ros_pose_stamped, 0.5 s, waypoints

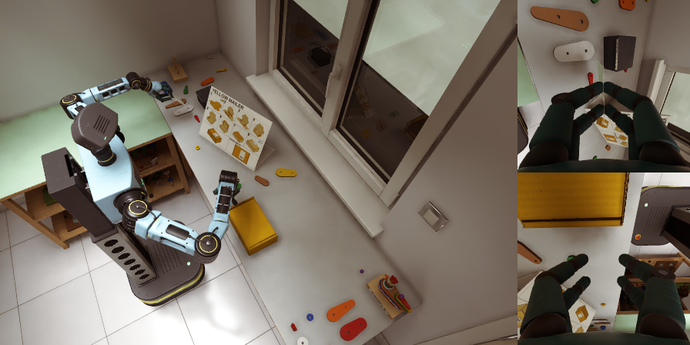R 440 -144 876, 0 27 -96, -100 1 0, 40, tips 19 -29 131, 19 28 131, -19 28 131, -19 -28 131. L 422 542 950, 67 1 -74, 74 1 67, 0, tips 18 5 130, 19 -6 130, -19 -5 129, -19 6 130. Base. Camera 205 -898 2197, 27 49 -83, 88 -48 0
right_pose: {position: {x: 0.4398, y: -0.1443, z: 0.8764}, orientation: {x: -0.698, y: 0.703, z: 0.098, w: 0.098}}
right_gripper: {position: 0.0404}
right_thumb: {thumb_x: 0.0188, thumb_y: -0.0285, thumb_z: 0.1315}
right_index: {index_x: 0.0186, index_y: 0.0281, index_z: 0.1307}
right_middle: {middle_x: -0.0186, middle_y: 0.0281, middle_z: 0.1314}
right_ring: {ring_x: -0.0186, ring_y: -0.0282, ring_z: 0.1310}
left_pose: {position: {x: 0.4223, y: 0.5417, z: 0.9502}, orientation: {x: 0.655, y: 0.663, z: 0.258, w: 0.254}}
left_gripper: {position: 0.0000}
left_thumb: {thumb_x: 0.0184, thumb_y: 0.0050, thumb_z: 0.1302}
left_index: {index_x: 0.0186, index_y: -0.0062, index_z: 0.1297}
left_middle: {middle_x: -0.0186, middle_y: -0.0049, middle_z: 0.1293}
left_ring: {ring_x: -0.0186, ring_y: 0.0064, ring_z: 0.1297}
base: {forward: 0.0000, left: 0.0000, turn_left: 0.000}

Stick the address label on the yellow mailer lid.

right_pose: {position: {x: 0.4400, y: -0.1445, z: 0.8762}, orientation: {x: -0.698, y: 0.703, z: 0.097, w: 0.097}}
right_gripper: {position: 0.0406}
right_index: {index_x: 0.0186, index_y: 0.0286, index_z: 0.1303}
right_middle: {middle_x: -0.0186, middle_y: 0.0280, middle_z: 0.1315}
right_ring: {ring_x: -0.0186, ring_y: -0.0281, ring_z: 0.1311}
left_pose: {position: {x: 0.4127, y: 0.5386, z: 0.9497}, orientation: {x: 0.658, y: 0.662, z: 0.252, w: 0.255}}
left_thumb: {thumb_x: 0.0184, thumb_y: -0.0068, thumb_z: 0.1240}
left_index: {index_x: 0.0186, index_y: 0.0068, index_z: 0.1227}
left_middle: {middle_x: -0.0186, middle_y: 0.0075, middle_z: 0.1229}
left_ring: {ring_x: -0.0186, ring_y: -0.0082, ring_z: 0.1221}
base: {forward: -0.0001, left: 0.0001, turn_left: 0.000}
